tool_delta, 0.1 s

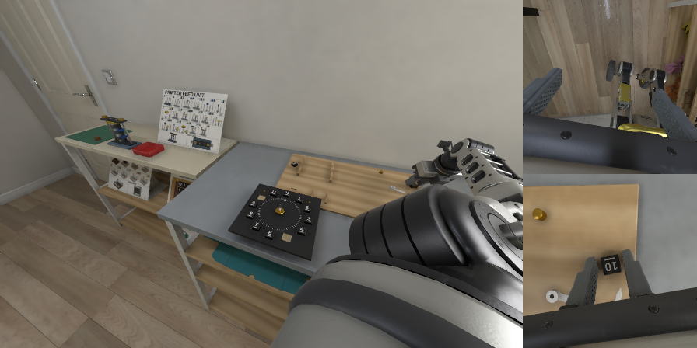R 580 398 525, 7 87 50, 99 0 -13, 31. L -425 110 -88, 0 100 0, 66 0 75, 110. Base. Head -49 34. Camera 428, 0 57 82, 100 0 0

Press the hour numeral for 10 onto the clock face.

R500500500500500500469 L500500500 B500500500
